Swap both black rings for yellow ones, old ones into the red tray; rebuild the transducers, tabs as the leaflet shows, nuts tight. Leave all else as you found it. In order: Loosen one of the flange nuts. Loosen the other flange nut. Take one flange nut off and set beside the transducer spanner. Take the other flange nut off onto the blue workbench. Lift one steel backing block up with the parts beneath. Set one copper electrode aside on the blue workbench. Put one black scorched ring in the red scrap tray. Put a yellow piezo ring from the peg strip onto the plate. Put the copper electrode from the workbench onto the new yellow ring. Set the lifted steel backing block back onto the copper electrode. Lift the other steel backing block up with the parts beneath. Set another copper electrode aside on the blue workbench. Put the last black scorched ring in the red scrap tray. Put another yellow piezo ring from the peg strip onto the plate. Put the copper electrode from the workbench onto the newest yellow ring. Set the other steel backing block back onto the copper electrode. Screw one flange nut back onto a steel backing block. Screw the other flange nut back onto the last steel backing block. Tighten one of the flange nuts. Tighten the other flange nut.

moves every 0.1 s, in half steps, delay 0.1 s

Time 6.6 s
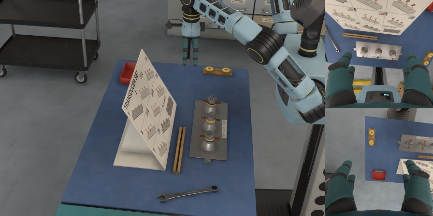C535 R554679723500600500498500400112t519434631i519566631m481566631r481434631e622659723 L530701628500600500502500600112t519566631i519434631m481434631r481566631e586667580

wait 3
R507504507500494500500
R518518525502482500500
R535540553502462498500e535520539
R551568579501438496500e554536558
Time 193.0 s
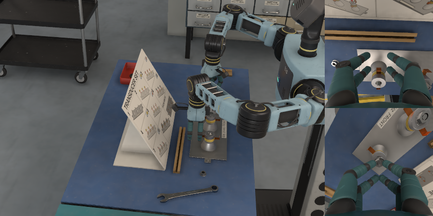C535 R556761661500600500421500438012t519487631i519515631m481507628r481493628e582710732 L538770599500600500509500600035t518526631i519474631m481474631r481526631e575705533

L502454500
L504444497500498500500
L504436489500480500500
L504436477500458500500
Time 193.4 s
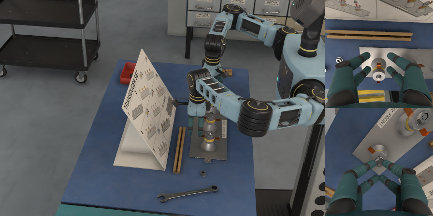C535 R556761661500600500421500438012t519487631i519515631m481507628r481493628e582710732 L538764599500600500509500600035t518526631i519474631m481474631r481526631e576703533

L505456459500422500500e524478476
L507482444500392500500e531488465
L509506432500370498500e536494458
L508518428500360498500
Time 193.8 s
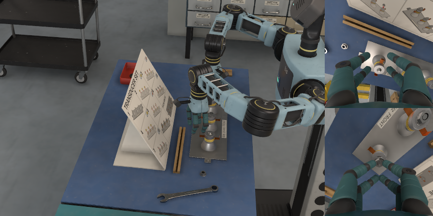C535 R556761661500600500421500438012t519487631i519515631m481507628r481493628e582710732 L538758593500600500470500595035t518526631i519474631m481474631r481526631e579699529

L508522426500356498500
L508524426498354500500
L508524426498354500500
L510526425498354500500
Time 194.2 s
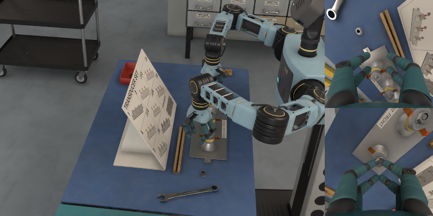C535 R556761661500600500421500438012t519487631i519515631m481507628r481493628e582710732 L539761581500600500413500549035t518526631i519474631m481474631r481526631e585700522

L510528425500354500500e543512463
L510532427500358500500
L509546434500368498500
L507562442500384498500
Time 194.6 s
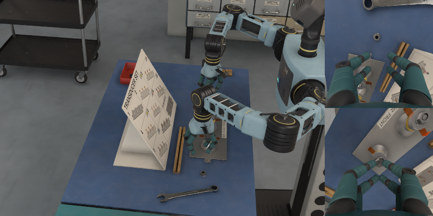C535 R556761661500600500421500438012t519487631i519515631m481507628r481493628e582710732 L540765570500600501403500475035t518526631i519474631m481474631r481526631e592703515

L505570459498418498500
L504566475498450500500
L504546489
L504526497
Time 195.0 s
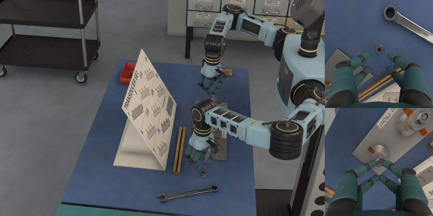C535 R556761660500600500421500438012t519487631i519515631m481507628r481493628e582710732 L541775564500600500423500437035t518526631i519474631m481474631r481526631e596706512

hold
hold
hold
hold
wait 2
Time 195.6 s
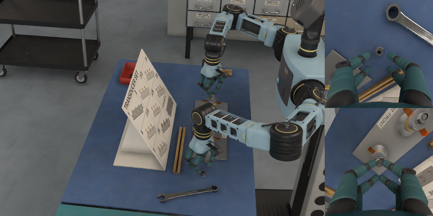C535 R556761661500600500421500438012t519487631i519515631m481507628r481493628e582710732 L541778564500600500424500435035t518526631i519474631m481474631r481526631e596707512

hold
L500498502
hold
hold
L502498502
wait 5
L500506498500482500500t500498499i500503499m500503499r500498499
L499514494500468500500t500493498i500509498m500509498r500491498
L499520494500466500500t500498500i500503500m500502500r500498500
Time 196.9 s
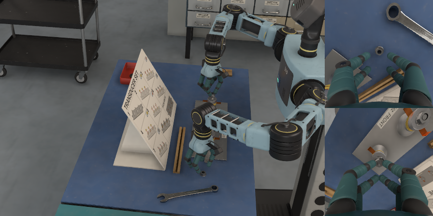C535 R556761661500600500421500438012t519487631i519515631m481507628r481493628e582710732 L541778564500600500425500434035t518525631i519474631m481474631r481526631e595707512

L499522496t500494499i500509498m500508498r500492498
L502520498t500500501i500500501m500500501r500500501
L502518500t500496499i500506499m500506499r500494499
L502512500t500502501i500497501m500498501r500502501
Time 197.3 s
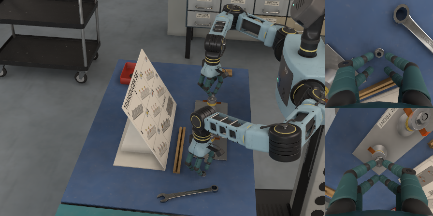C535 R556761661500600500421500438012t519487631i519515631m481507628r481493628e582710732 L540781563500600500435500424022t518520630i519482630m481481630r481519630e595709512

hold
Lt500502501
hold
hold
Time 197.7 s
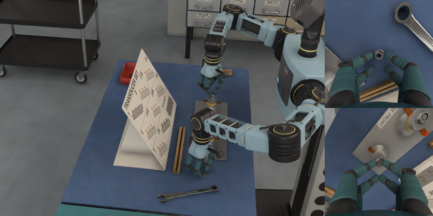C535 R556761661500600500421500438012t519487631i519515631m481507628r481493628e582710732 L540783563500600500435500424026t518521631i519479631m481479631r481521631e595709512

Lt500494499i500510500m500510500r500490500
Lt500494499
Lt500495500i500505500m500505500r500496500
Lt500496500i500501500m500504500r500496500
Lt500498499i500504498m500503499r500497499
Lt500496498i500511496m500508497r500492497
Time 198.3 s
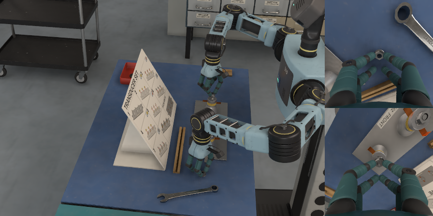C535 R556761661500600500421500438012t519487631i519515631m481507628r481493628e582710732 L540783563500600500435500424015t518516631i519485631m481487631r481514631e595709512

Lt500496498m500508497r500492497
Lt500494498i500511496m500507497r500493497
hold
Lr500497499
hold
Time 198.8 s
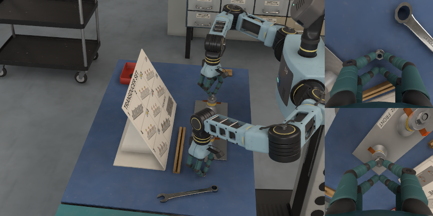C535 R556761661500600500421500438012t519487631i519515631m481507628r481493628e582710732 L540783563500600500435500424012t518516631i519487631m481494629r481507629e595709512

hold
L502490502e498490502
L502474502
L503446504
L502412510
L506388527500496500500
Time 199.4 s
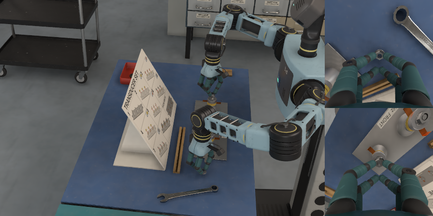C535 R556761661500600500421500438012t519487631i519515631m481507628r481493628e582710732 L541778563500600500435500424012t518516631i519487631m481494629r481507629e595708512

L511374557500490500500
L519388594500484500500e464444540
L527420629500480500500
L530458649500476498500
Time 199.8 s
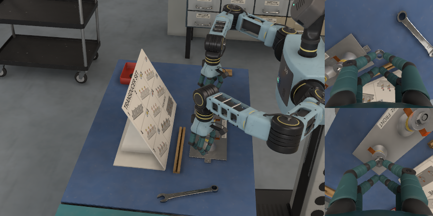C535 R556761660500600500421500438012t519487631i519515631m481507628r481493628e582710732 L542761571499600500439500420012t518516631i519487631m481494629r481507629e594702514

L533486655500476498500
L530506635502478498500
L523522604502484500500
L517526568502488500500
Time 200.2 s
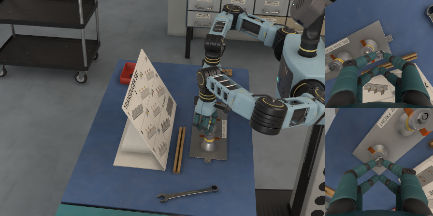C535 R556761661500600500421500438012t519487631i519515631m481507628r481493628e582710732 L546758593500600499449499414012t518516631i519487631m481494629r481507629e584695525

hold
hold
hold
hold
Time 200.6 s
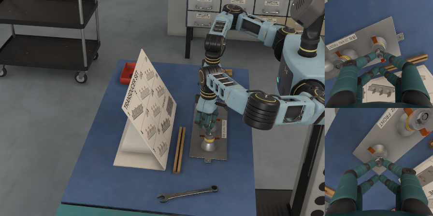C535 R556761661500600500421500438012t519487631i519515631m481507628r481493628e582710732 L548761599500600500453500412012t518516631i519487631m481494629r481507629e579695531

L502500502
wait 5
R499502496500470500500 L500500498500480500500
R495506495500444500500 L499502494500460500500
R495512495500444500500 L499504492500444500500
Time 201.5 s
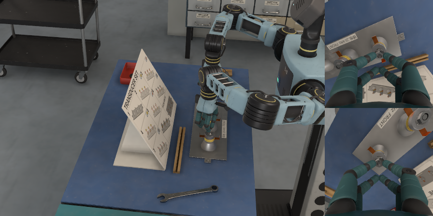C535 R556761661500600500423500437012t519487631i519515631m481507628r481493628e582710732 L548762600500600500454500411012t518516631i519487631m481494629r481507629e579695531

R497516496500462500500 L499506492500442500500
R500514498 L501510494500456500500
L501514496
L502512498500488502500
